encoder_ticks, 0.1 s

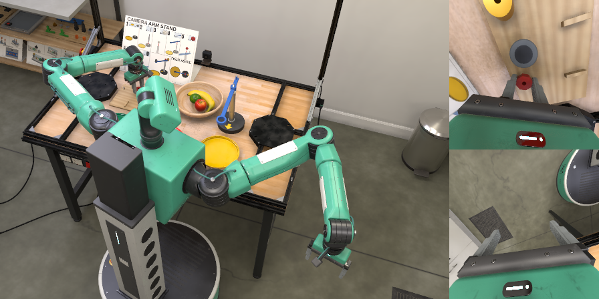R joints 105 32 74 115 75 92 30, 80 -683 186, 0 0 -100, 0 100 0, 110. L joints 97 76 -107 100 -90 80 -78, 526 506 22, 0 0 -100, -98 21 0, 32. Torso joints 478. Base. Camera -740 -764 1584, 57 34 -75, 55 -84 4
3239,2414,2888,3361,2904,3095,2394,110,3151,2918,836,3189,1025,2959,1156,32,478,0,0,2048

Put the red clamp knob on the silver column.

3239,2414,2888,3361,2904,3095,2394,110,3162,2922,845,3194,1029,2978,1157,0,478,0,0,2048
